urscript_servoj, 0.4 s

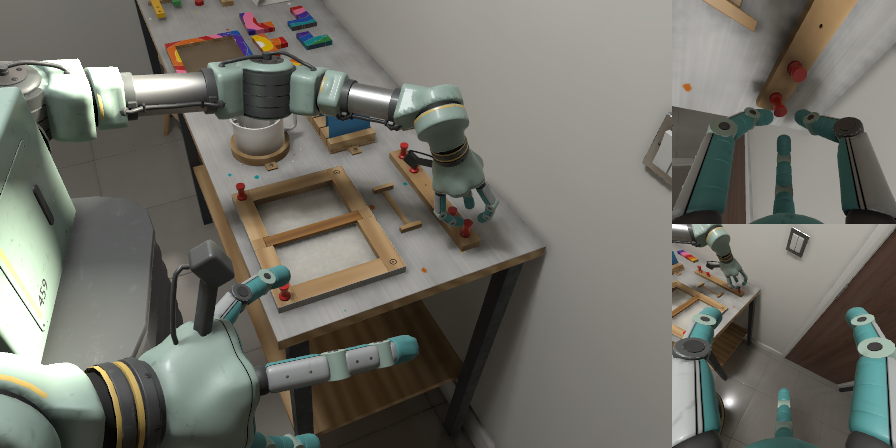R joints 69 69 -14 144 -125 103 -67, 406 -255 395, 79 39 -48, 36 -92 -16, 142, tips 0 -82 147, 71 41 147, -71 41 147. L joints 79 20 -74 53 -142 87 81, 734 185 75, 37 -2 -93, 26 96 8, 30, tips 0 23 147, 20 -11 147, -20 -12 147. Torso joints 347. Base. Camera 377 -488 790, 11 69 -72, 99 -16 1
servoj([1.1984, 1.2046, -0.2384, 2.5194, -2.1808, 1.8000, -1.1705]) # right
rq_move(0) # right
set_thumb([0.000, -0.082, 0.147]) # right
set_index([0.071, 0.041, 0.147]) # right
set_middle([-0.071, 0.041, 0.147]) # right
servoj([1.3775, 0.3418, -1.2992, 0.9210, -2.4711, 1.5248, 1.4170]) # left
rq_move(202) # left
set_thumb([0.000, 0.023, 0.147]) # left
set_index([0.020, -0.011, 0.147]) # left
set_middle([-0.020, -0.012, 0.147]) # left
set_torso([0.347])
set_base([0.000, 0.000, 0.0000])

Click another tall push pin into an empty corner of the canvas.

servoj([1.1976, 1.2045, -0.2379, 2.5192, -2.1804, 1.7993, -1.1706]) # right
servoj([1.3771, 0.3334, -1.2971, 0.9040, -2.4714, 1.5149, 1.4135]) # left
set_thumb([0.000, 0.023, 0.146]) # left
set_index([0.019, -0.012, 0.147]) # left
set_middle([-0.020, -0.012, 0.146]) # left
